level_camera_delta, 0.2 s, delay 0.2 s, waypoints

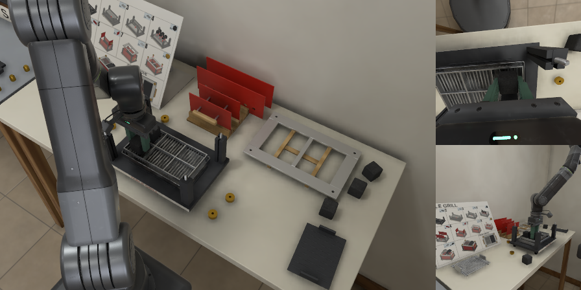R -201 900 727, 0 100 0, -84 0 54, 37. Base. Camera 984, 1 78 63, 100 -2 0

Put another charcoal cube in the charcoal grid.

R500502499500500500519 B500500500
